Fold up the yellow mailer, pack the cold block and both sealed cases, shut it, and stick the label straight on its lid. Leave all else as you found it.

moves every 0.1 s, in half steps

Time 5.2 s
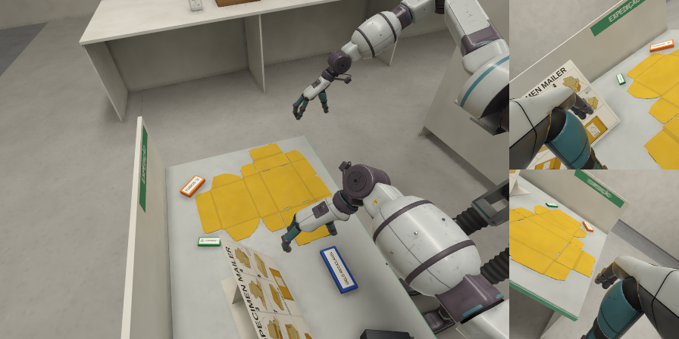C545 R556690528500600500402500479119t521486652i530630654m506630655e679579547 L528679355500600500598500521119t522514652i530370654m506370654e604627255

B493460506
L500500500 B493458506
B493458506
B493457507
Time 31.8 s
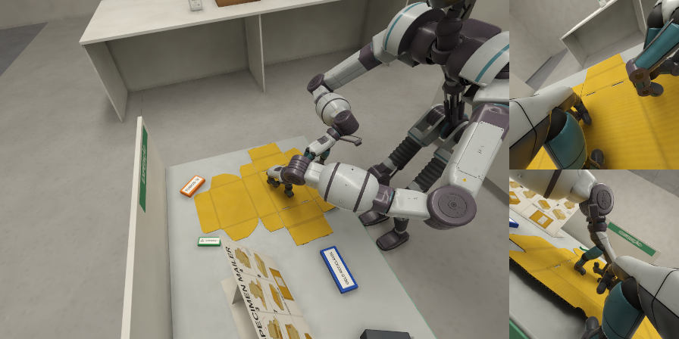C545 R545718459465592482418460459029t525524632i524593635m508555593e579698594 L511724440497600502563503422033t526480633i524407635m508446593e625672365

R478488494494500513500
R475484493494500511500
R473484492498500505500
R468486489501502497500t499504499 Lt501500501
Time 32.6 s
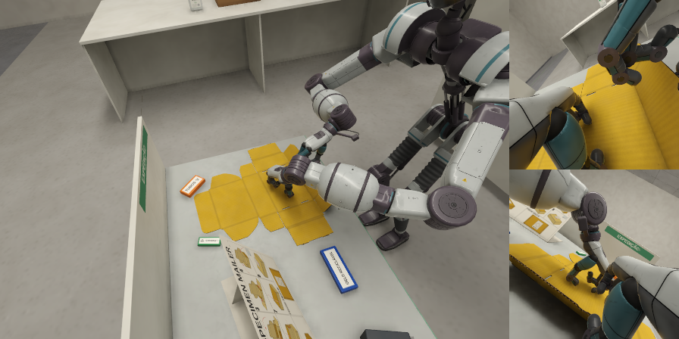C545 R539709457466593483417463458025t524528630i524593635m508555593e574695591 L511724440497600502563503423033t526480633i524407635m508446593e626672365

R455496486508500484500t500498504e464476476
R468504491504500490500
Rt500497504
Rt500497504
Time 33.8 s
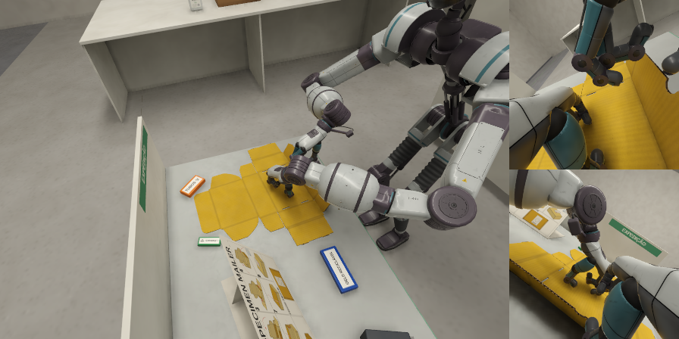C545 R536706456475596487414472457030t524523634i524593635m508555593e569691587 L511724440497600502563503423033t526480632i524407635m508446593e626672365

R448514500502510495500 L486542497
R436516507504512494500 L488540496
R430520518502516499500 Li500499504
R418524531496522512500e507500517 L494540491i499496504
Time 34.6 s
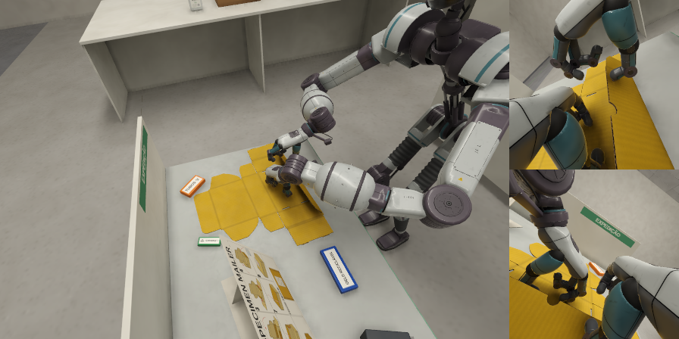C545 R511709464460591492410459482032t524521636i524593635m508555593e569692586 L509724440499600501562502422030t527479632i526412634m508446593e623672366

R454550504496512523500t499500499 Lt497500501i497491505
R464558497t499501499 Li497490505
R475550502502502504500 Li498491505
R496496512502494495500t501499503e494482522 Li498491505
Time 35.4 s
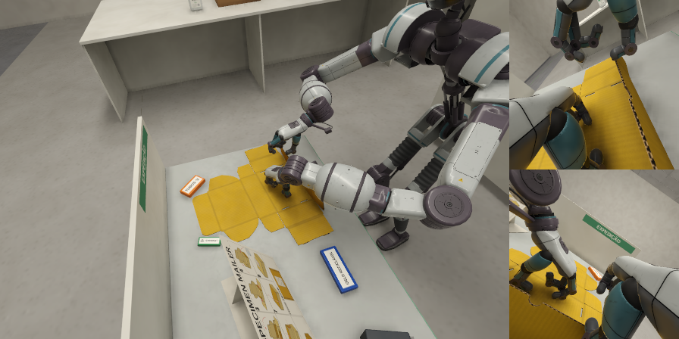C545 R515700471464592487414462466031t524522634i524593635m508555593e569683601 L509724440498600502563503422031t525479632i525409634m508446593e624672366

R552472548506422487500t500501499e527388642 Li497490505
R549494545503418492500e535386635
R543500543501420493500 Lt500501501
R537510537500430494500 Li497489506
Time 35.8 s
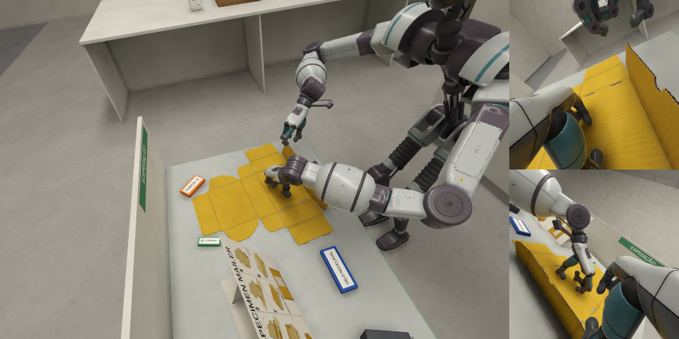C545 R527696480478595477442468425030t525523633i524593635m508555593e574661626 L509724440498600502563503422031t525479632i525409634m508446593e624672366

R527516530499438492500
R515536520498452494500
R497564508498472494500 Li497488506
R484590498498488496500 L501540497
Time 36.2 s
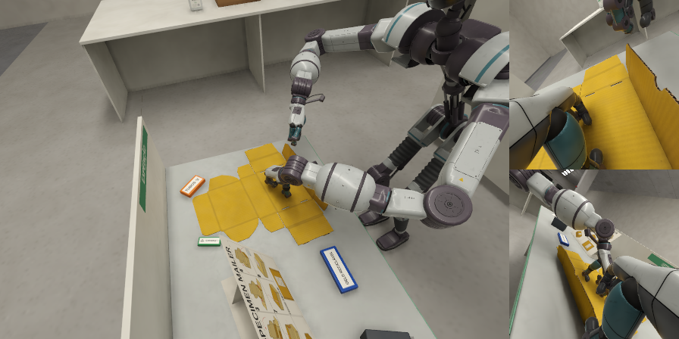C545 R532702484488595471469469410030t524523633i524593635m508555593e576652632 L509724440498600502562503422031t525479633i525409634m508446593e624672366

R474596493
R474576493
R483548496 Li497487506
Lt501501501
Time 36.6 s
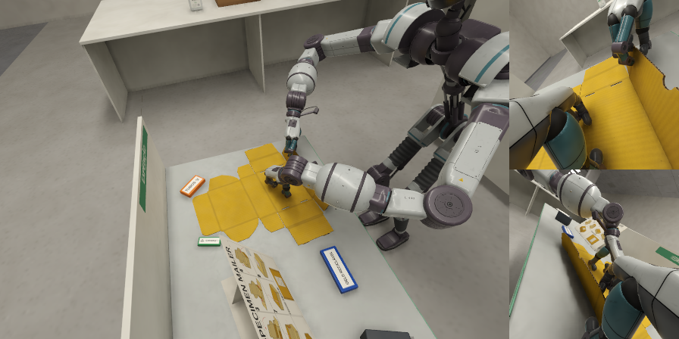C545 R528717483490595471470469410030t524523633i524593635m508555593e576657629 L509724440498600502562503422031t525479632i525409634m508446593e624672366

hold
R496504500
R491504499499498498500 Li497486506
R470502499499490498500m501499500 Lt501502501
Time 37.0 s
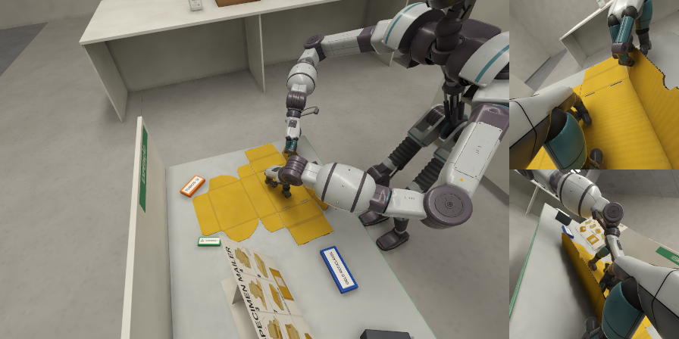C545 R528717483490595470471469410030t524523633i524593635m508555593e576657629 L509724439498600502562503422031t525478632i525408634m508446593e624672366

R440498501502480499500
R428490488502474499500e466500464 Li497486506
R437480472499470498500e465520452
R457478453499468498500m499501500e460526439 Li497485506
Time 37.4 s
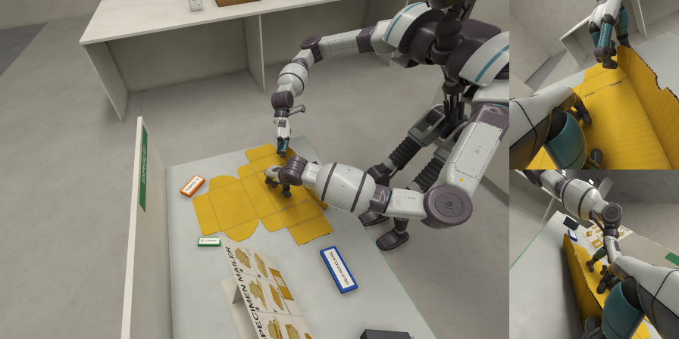C545 R518714481495595469486469406030t525523633i524593635m509554593e570657623 L509724439498600502562503422031t525478632i525408634m508446593e624672366

R468476442500468500500t499501500
R486484432500468500500
R500492431500470500500t499501499
R516500433502472499500t499501499
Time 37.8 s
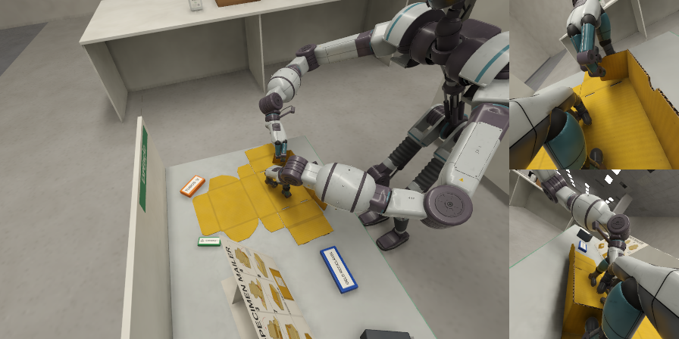C545 R515710469502595469507468405030t524523634i524593635m508555593e562662609 L509724439498600502562503422031t525478632i525408634m508446593e624672366

R528506441502472499500
R539514452502474499500e479514454 Lt501503501
R540518465500476500500e486512467
R536516477500480500500
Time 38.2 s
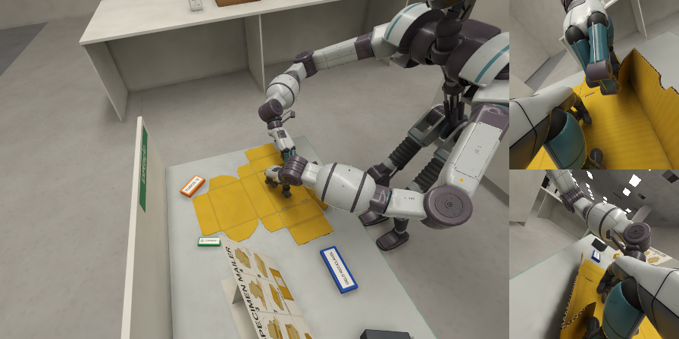C545 R523711459507595470524469408029t523524633i524593635m508555593e557665599 L509724439498600502562503422031t525478632i525408634m508446593e624672366

R528514489499486498500
R492486507501504497500t501500500
R447446528501524497500 Li497484506
R419414544502530499500e498444542 Lt501504500
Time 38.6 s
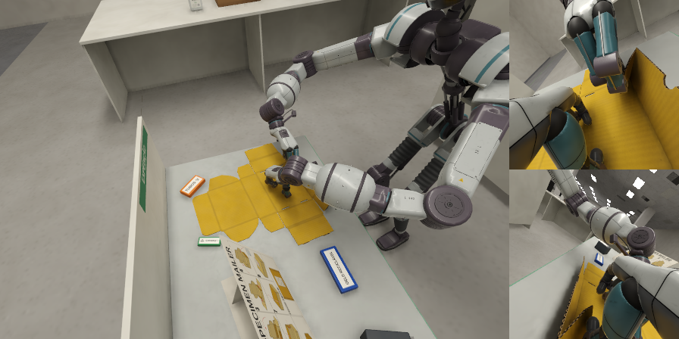C545 R523707460507595470523469408029t524524633i524593635m508555593e557664600 L509724439498600502562503422031t525478633i525408634m508446593e624672366

R417412551503522501500e495440535
R405444547509508501500e484454504 Lt502504500
R383492541514496503500e473478466 Lt502504501
R368534530518490501500e462492433 Lt503504501
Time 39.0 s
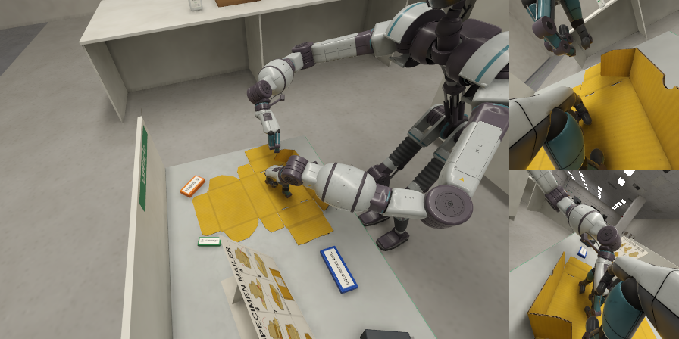C545 R504695470504597475516474405029t524524633i524593635m508555593e554655601 L509724439498600502562503422032t525479632i524407635m508446593e624672366

R363550523516488502500e460496417
R369562517513492501500e463502409
R376576507e469512402
R396598499e478524403 Lt503505501
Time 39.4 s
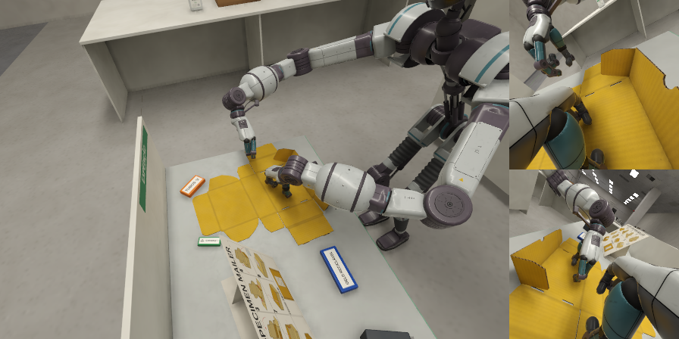C545 R479705474505598482521482404029t524524633i524593635m508555593e547656584 L509724439498600501562502422033t526480633i525407635m508446593e624672366

R419618496e487532410
R451608496e495532435
R476576495e500524463 Lt502505500
R491540495 Li496485506
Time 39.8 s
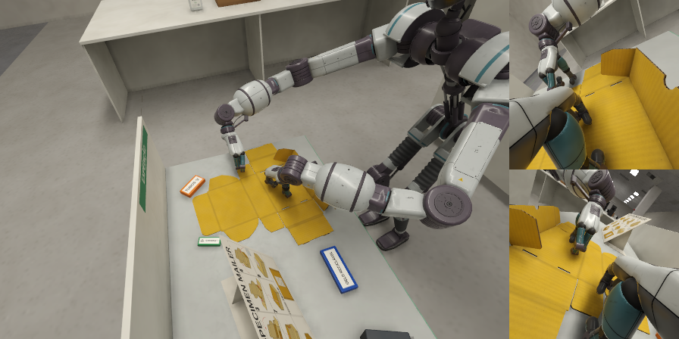C545 R468724474505598482521482404029t524524633i524593635m508555593e546661569 L509724439498600501562502421033t526480633i525407635m508446593e623672366

Lt502505500
Lt502505500
R497514499t500499501 Lt502505500
hold
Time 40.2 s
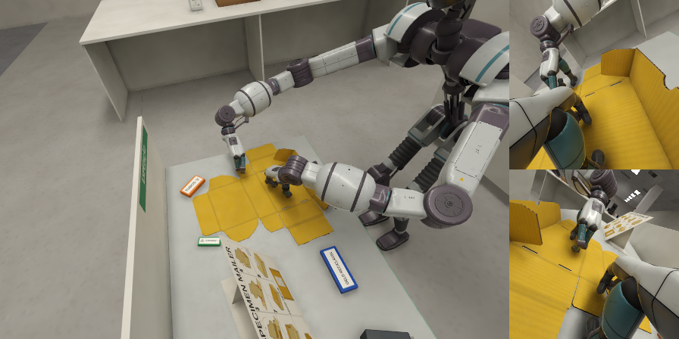C545 R468724474503599483521483404029t524524632i524593635m508555593e546661569 L509723439498600502562502422034t527481633i524407635m508446593e624672366

R498514496 Lt502506500
R501514487t500499502
R504514477t501499502
R505514474 Lt501506500
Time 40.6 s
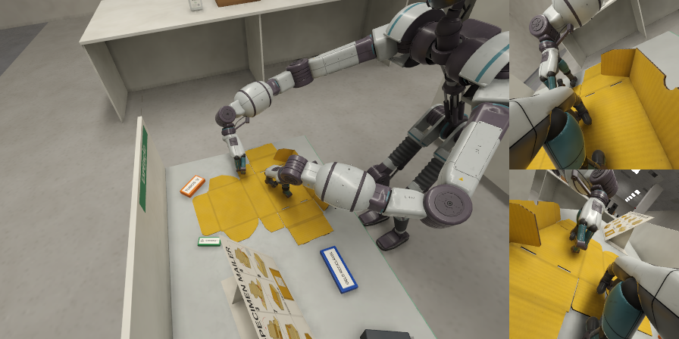C545 R469724472503599483521483404029t524524633i524593635m508555593e546662569 L509723439498600501562502422035t527482633i524407635m508446593e623672366

R503514481t501499501
R502512488
R500508489497498497500 Li497485505
R499504492494498496500
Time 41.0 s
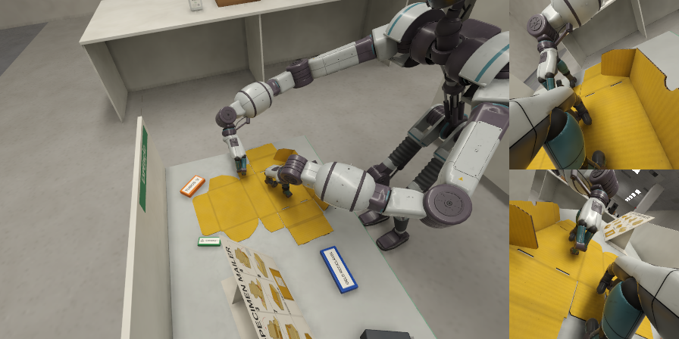C545 R469724470503599483522483404031t524522634i524593635m508555593e546662568 L509723440498600501562502422036t527483633i524407635m508446593e623672366

R499498492490500496500
R500494494485500495500t501502498
R500488494481500497500t501503498
R499486492481500497500
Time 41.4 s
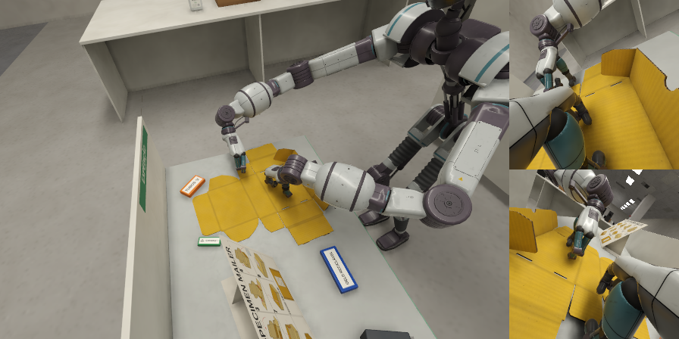C545 R469721470505597475522474406032t524521635i524593635m508555593e547663569 L509723440498600501562502422036t527483633i524408635m508446593e623671366

R500486489485502495500t501504498 Li497485504
R502486484
R504484479t502504497e497492503
R506482472504500500500t502504498e491482499
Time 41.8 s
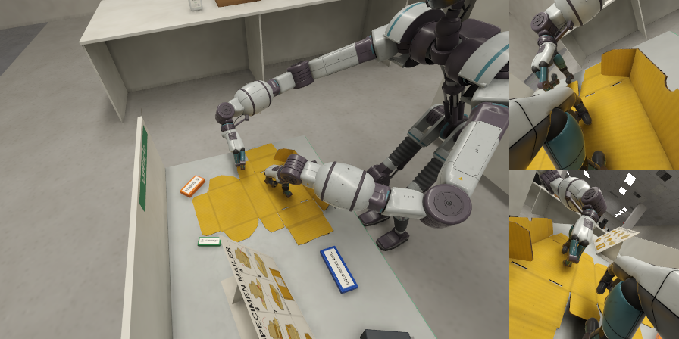C545 R470716470507595469521468407030t524523633i524593635m508555593e547663571 L509723440498600501562502422036t527483633i524407635m508446593e623671366

R510480461510500503500t502504498
R516478450513500501500
R517480446513500501500t501502500
R511496459
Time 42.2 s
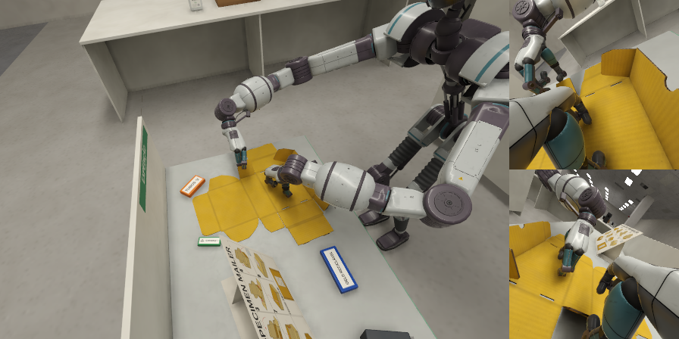C545 R472709463505597477521477405026t524527630i524593635m508555593e544658569 L509723440498600501562502422036t527483633i524406635m508446593e623671366

Rt501499502
Rt500498503 Li497487504
Rt500497504 Li497488504
Rt500496504
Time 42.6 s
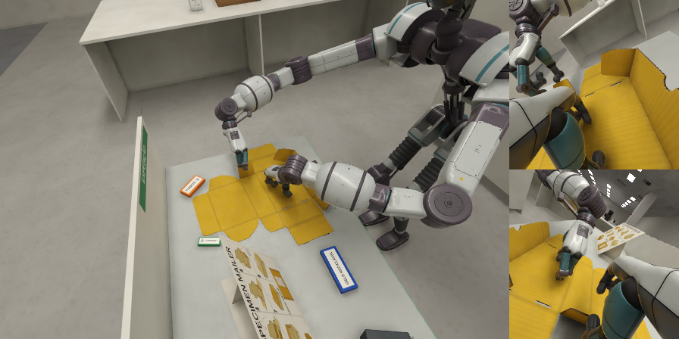C545 R473708461504598478521478405026t524527631i524593635m508555593e544657569 L509723439498600501562502422036t527483633i524406635m508446593e623672366

Rt500496504 Li497489504
Rt500496504
hold
Li497490504
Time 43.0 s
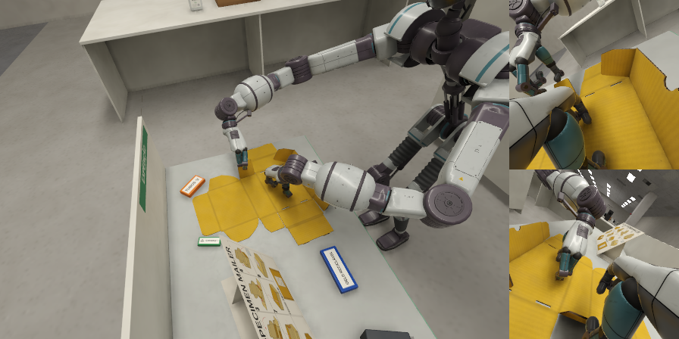C545 R473707461504598478521478405029t524524633i524593635m508555593e544657569 L509723439498600501562502422037t527483633i524406635m508446593e623672366

Rt500498503 Li498490504
hold
R502520480501498497500 Li498490504
R512514454506498500500 Li498491504
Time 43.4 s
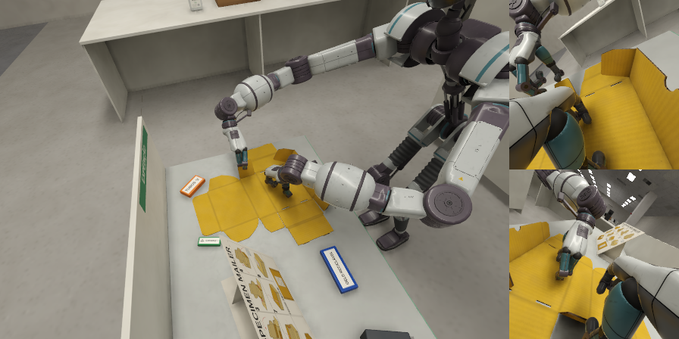C545 R473707461504598479521479405030t524523634i524593635m508555593e544657568 L509723440498600501562502422037t527483633i524406635m508446593e623672366

R522512431509500501500e491492467
R524522421t500499502e493498462
R521536429
R517548441
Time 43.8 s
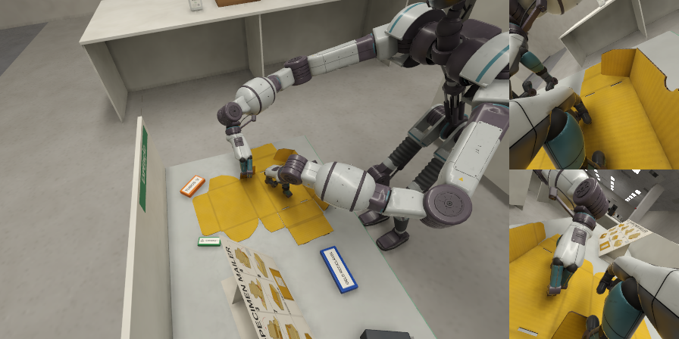C545 R478707448503599484521484404027t525527633i524593635m508555593e542655561 L509723439498600501562502422037t527483633i524406635m508446593e623672366

R513554454t500495502 Li498492504
R509552459
R507552469t500499499 L503518492i498492504
R502552480 L504468488e500476485
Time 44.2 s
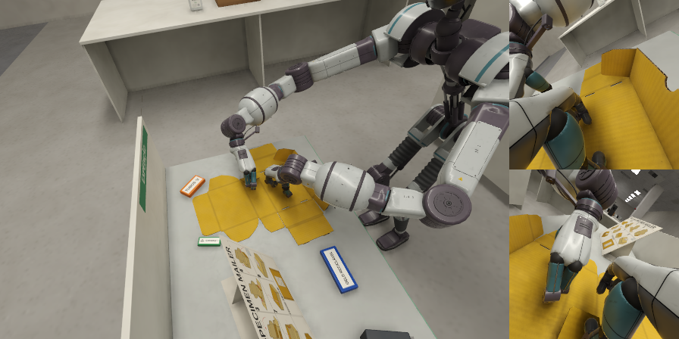C545 R481717440504599483521483404031t524522635i524593635m508555593e544660555 L509723439499600501562501422039t527485633i524405636m508446593e623671366

R500520496t500500499 L503414486t500501500e497454476
R499456518e494474528 L503370486t497493500i500501500e491438473
R517416543t500501499e492462566 L526372485503496501500t497490500i501507497e514448464
R552430565e505476604 L562400477507488506500i501508497e559468444
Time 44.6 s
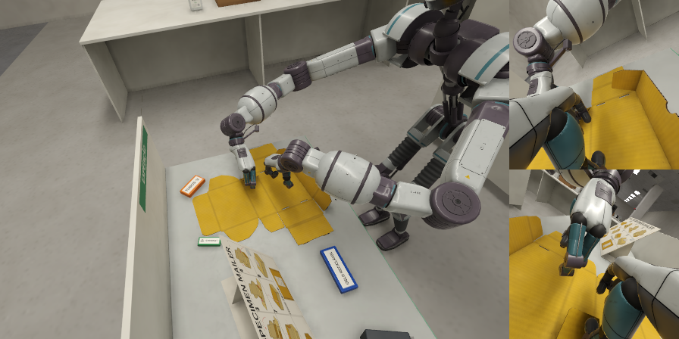C545 R481711442503598483521483404031t524522634i524593635m508555593e543657560 L510702436499600500563501422036t525481634i523402638m508446593e624661360

R580478569504504498500t500502499e520498617 L598444471511482511500i501505497e608494426
R584514559509510501500e521500606 L622484466515478516500e646508419
R573538535517520500500 L635510465518476517500
R554556517524530501500 L641520464518476517500
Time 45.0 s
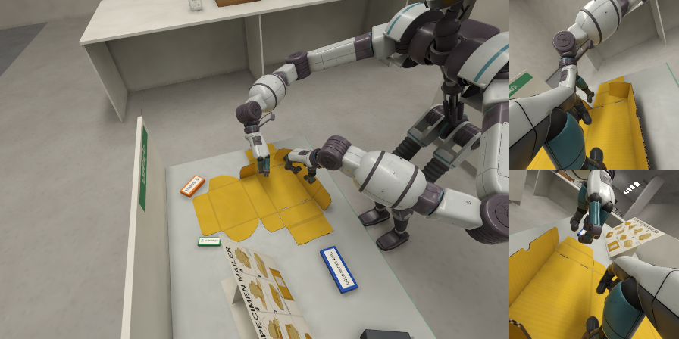C545 R496711454501599489514489402029t524524633i524593635m508555593e546656581 L533696431488599508573514433030t525477634i524407635m508446593e650661345

R533562502524528501500 L635526467518476517500
R517566500515516500500 L623536467518478517500
R504564500e505518491 L588556473513484512500
R501564502e506522493 L534576482507492506500
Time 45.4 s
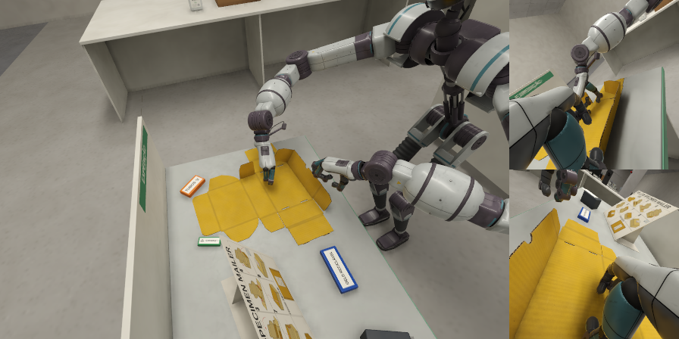C545 R501723455500600501501501400029t524524633i524593635m508555593e547657581 L556702425475596516580530447030t525477634i524407635m508446593e683660337

R498552501 L486588486
R499540503 L462590485
L461570483e479524511
R499538503t500499502i500500504 L477540490
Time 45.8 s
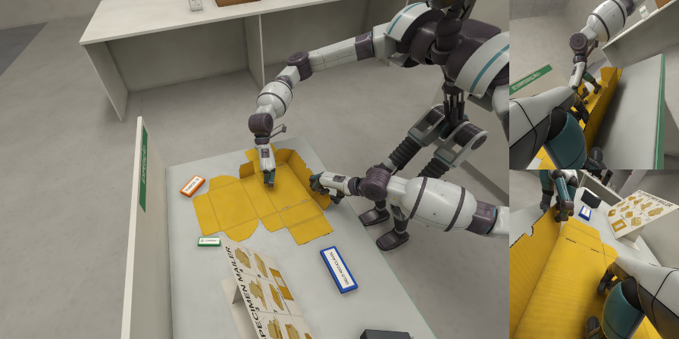C545 R501725455500600499501499400028t524524632i525592632m508555593e547658580 L552717422474595517580531448030t525477634i524407635m508446593e682666340

Ri499501504 L490512496500498500500
Rt499499503i499501505
hold
Ri499502505
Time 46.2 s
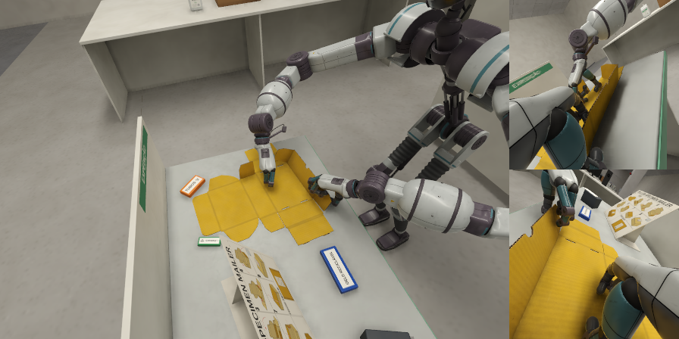C545 R501725455500600499501499400028t524524633i525591634m508555593e547658580 L551718422474595516580531449030t525477634i524407635m508446593e682666340

R500540504
Ri499503505 L495506498
Ri499504505 L492508497
Rt499499502 L490508496
hold
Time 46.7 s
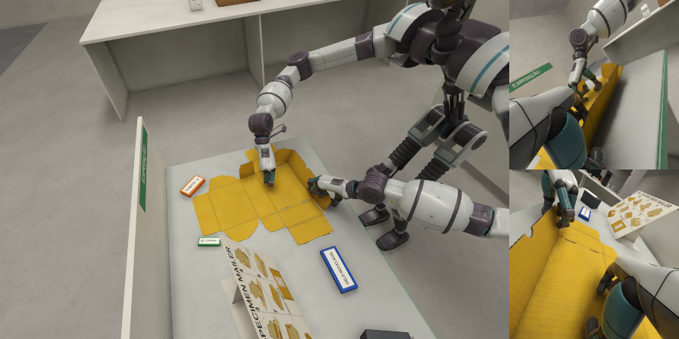C545 R501725455500600499501499400028t524524633i525591634m508555593e547658580 L550719422474595516580531449030t525477634i524407635m508446593e681666340

Ri499505505
hold
Ri498506505
L490500497500502500500
L476488488500508500500
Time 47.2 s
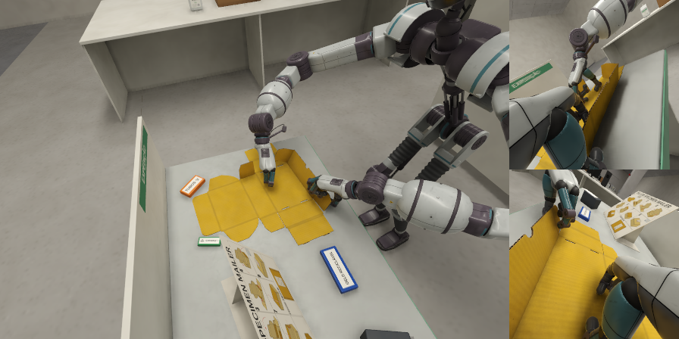C545 R501725455500600499501499400028t524524633i525591634m508555593e547658580 L550719421474595517580531448030t525477634i524407635m508446593e681666340

Ri498507505 L458474481500516500500
Rt499499502 L441466483501522497500
Ri498508505 L438468497501528497500t499499499
Ri498508506 L438472517502532499500
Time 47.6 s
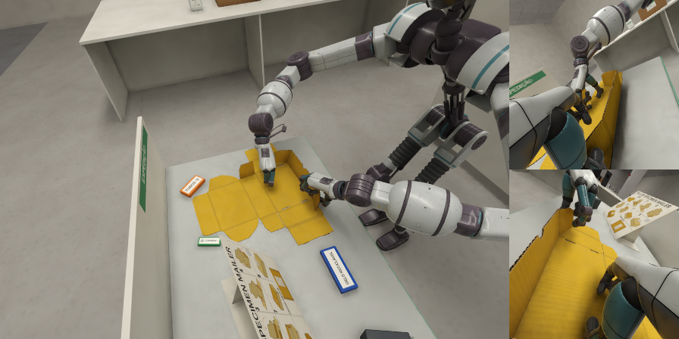C545 R501725455500600499501499400028t524524633i525591634m508555593e547658581 L540712420477595521570531435030t525477634i524407635m508446593e672663340

L442476532502532499500
Ri498509506 L449484549499532498500
Rt499498502 L459492558499530498500
L474504564499528498500
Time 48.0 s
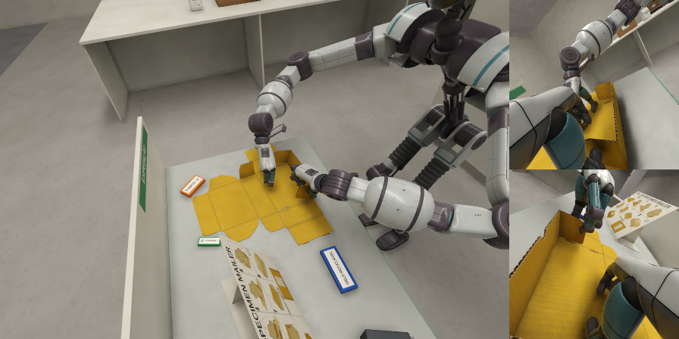C545 R501725455500600498501498400028t524524633i525591635m508555593e547658581 L532708430482595525554531422030t524476633i524407635m508446593e656667346

Ri498510506 L488512565500526500500e449516527
L501518560500524500500
L510520550502522499500
Ri498511506 L512520534501518497500
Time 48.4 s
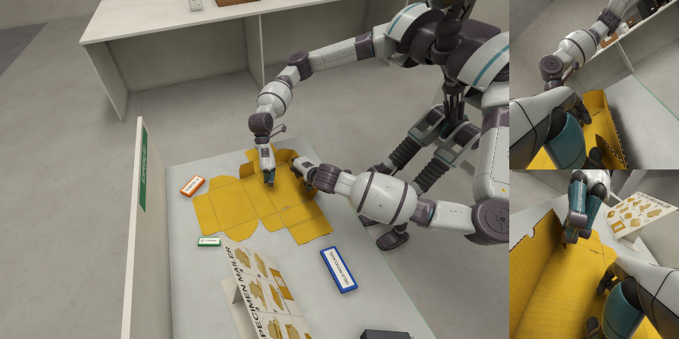C545 R501725455500600498501498400028t524524633i525591635m508555593e547658581 L533710441486595528540531414029t524476633i524407635m508446593e648671351

L506508515
L489470472499490498500
Rt499497502i498512506 L474430431500472500500
L476408408499470498500e533442459
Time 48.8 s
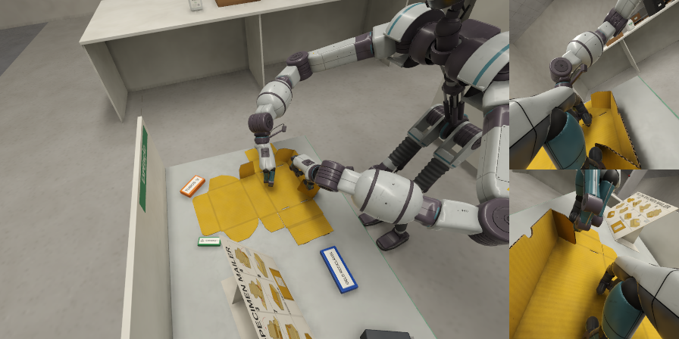C545 R501725455500600498501498400028t524524633i525591635m508555593e547658581 L532701434484595526548531418029t524476633i524407635m508446593e649668349

L485420405497480497500e528442463
L482466391491496495500e514458477
Ri498513505 L478516377488506492500e501480491
L475548370487512490500e491492499
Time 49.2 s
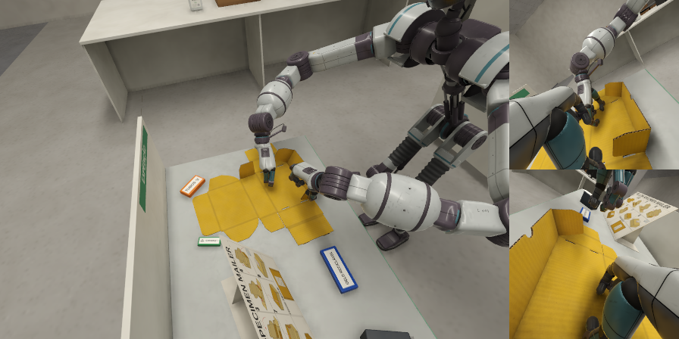C545 R501725455500600498501498400028t524525633i525592635m508555593e547658581 L529696412487597520551524417029t524476633i524407635m508446593e653659344

Rt499496501i497513505 L478562371490512491500e488498503
L482576380491508493500e491506506
L488592391493504494500e497518510
Rt499496502 L494604399e498524512
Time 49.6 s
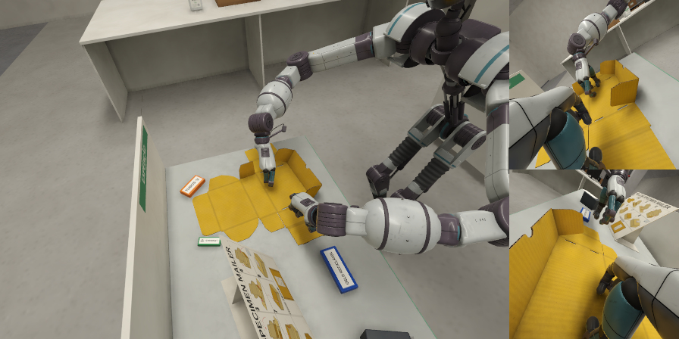C545 R501725455500600498501498400028t524524633i525592635m508555593e547658581 L527710388491598516547518414029t524476633i524407635m508446593e651661345

Ri497514506 L496606411e499528513
L495584446e498524512
Rt499495502 L495556483e497516508
L494526500
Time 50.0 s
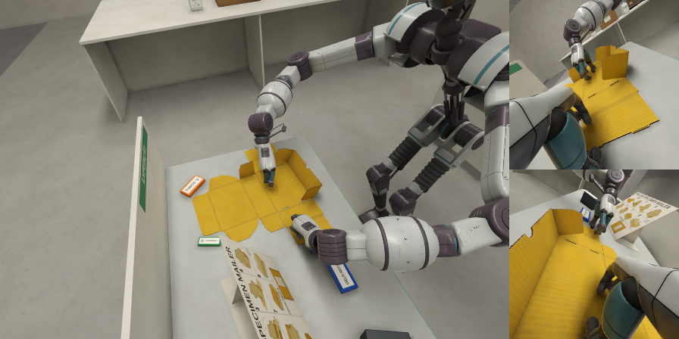C545 R501725455500600498501498400028t524524633i525592635m508555593e547658581 L527723379491598516548518414029t524475632i524407635m508446593e651665347

Ri497515506 Lt500501501
L496514500
hold
Lt501501502
Ri497515506 L507512506
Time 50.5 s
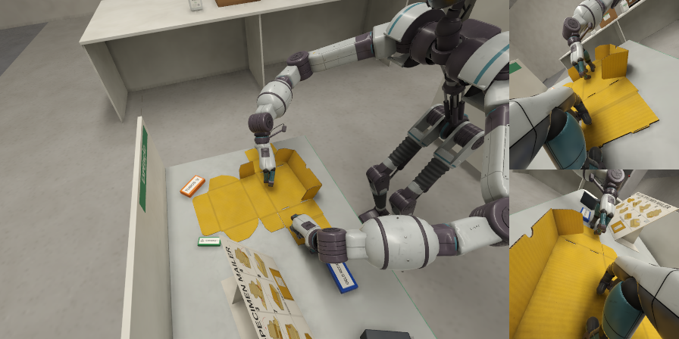C545 R501725455500600498501498400029t524524633i525592635m508555593e547658581 L527723379492599515548517414029t524475632i524407635m508446593e651665347

L528510515t501502502
Rt500495502i497516506 L539510523
L536512524
L520514522
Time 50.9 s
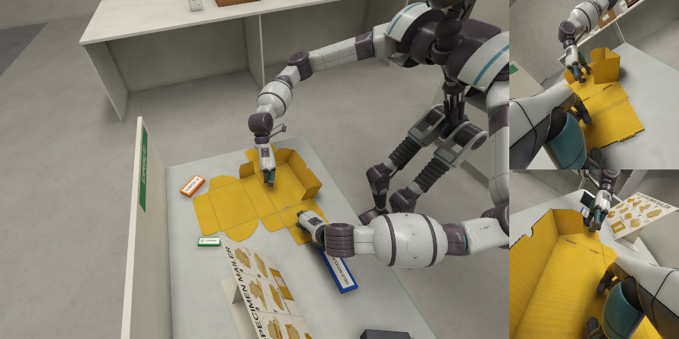C545 R501725455500600498501498400029t524524633i525592635m508555593e547658581 L534723383491599514548517414029t523476633i524407635m508446593e657665344

L503514518
Ri497516506 L494512513
L493510509t503501501
Ri497517506 L495506509504500500500t503500500
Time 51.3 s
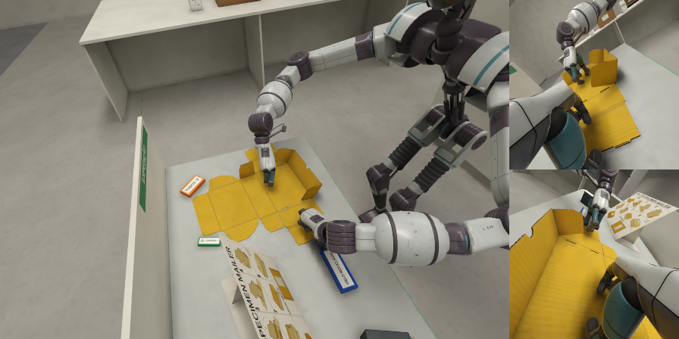C545 R501725455500600498501498400029t524523633i525592635m508555593e547658581 L535723385492599514548516414031t523478634i524407635m508446593e658665344

L494500507508500503500
L496494506513500506500t503498499
Rt501496502 L495490504516500508500
L494488507516500508500t502497498
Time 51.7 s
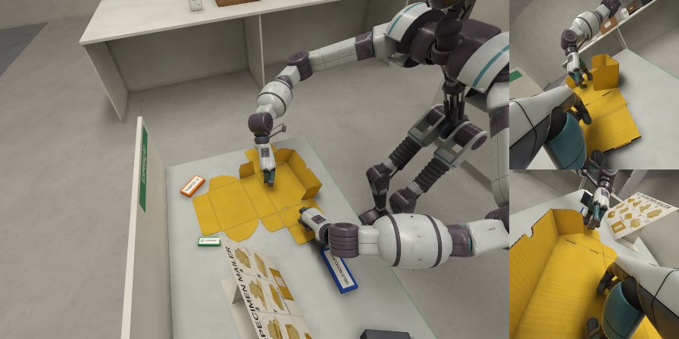C545 R501725455500600498501498400029t524523633i525592635m508555593e547658581 L535721385488597521546524415032t524479635i524407635m508446593e660666344

Rt501496501 L493486509513500506500t502496498e508502499
L492482512t502496497
Rt502496501 L490482517t502495497
Ri497518506 L486480525498498496500t502495497
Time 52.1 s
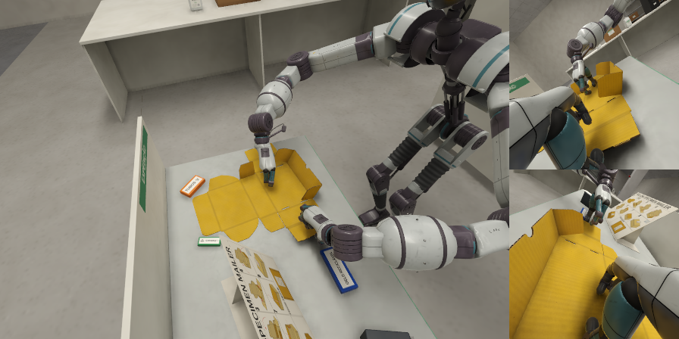C545 R501725455500600498501498400030t524523633i525592635m508555593e547658581 L535716385485596525545529416031t525478634i524407635m508446593e661666344

L483476533493498494500t501496499i500501500
Rt502497501 L479470545488500492500t500498500
Rt502498501 L476470557485500491500t499496500i500503499m500500499
L472476563488500492500i500503499m500500497
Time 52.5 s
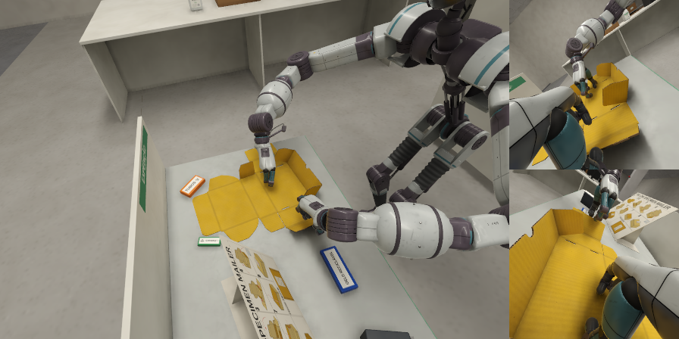C545 R501725455500600497501497400030t525523633i525592635m508555593e547658581 L533708391490598517547520414029t525476633i525408635m508445592e657661343

Rt502497501 L473490561t500496500i501503499m500501496e466492507
L476504548t500496501i500503500m500500496e475500508
R499542498506500500500 L480514536t500496501i500504500m500500496
L485524521t500496501i500504500m500500496
